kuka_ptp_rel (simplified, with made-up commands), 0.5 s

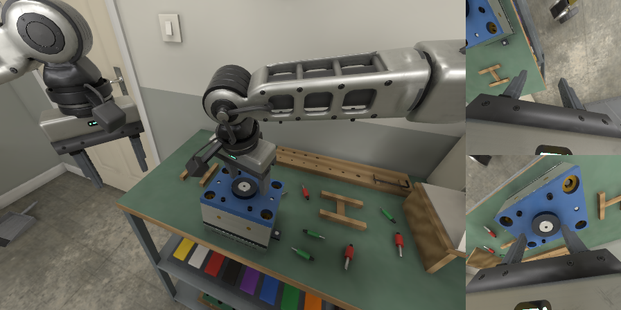R joints 108 3 -100 92 -88 88 -64, 422 41 158, 25 -13 -96, 47 88 0, 69. L joints 105 67 -81 124 108 -105 105, 336 260 221, 1 0 -100, -71 70 -1, 63. Torso joints 397. Base. Head 11 36. Camera 126 17 445, 79 15 -59, 19 -98 0

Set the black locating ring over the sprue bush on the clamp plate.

R: PTP_REL {A1 3.71, A2 19.82, A3 1.56, A4 16.69, A5 6.57, A6 1.45, A7 6.56}
L: PTP_REL {A1 0.13, A2 0.05, A3 0.11, A4 -0.12, A5 0.17, A6 -0.17, A7 -0.10}
L: GRIP(70.0)
SET_torso({t1 -1.5})
